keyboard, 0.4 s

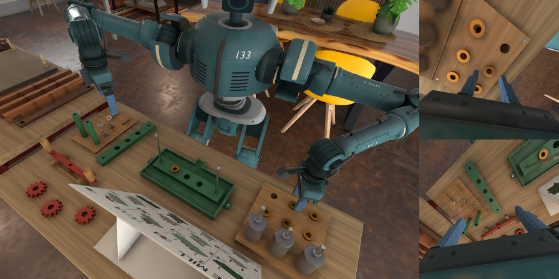R -303 448 594, 0 100 0, 57 0 -83, 110. L 298 612 353, 0 100 -1, 21 1 98, 44. Base. Camera 1475, 3 72 70, 100 -5 0

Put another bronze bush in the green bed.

L> a1 f24
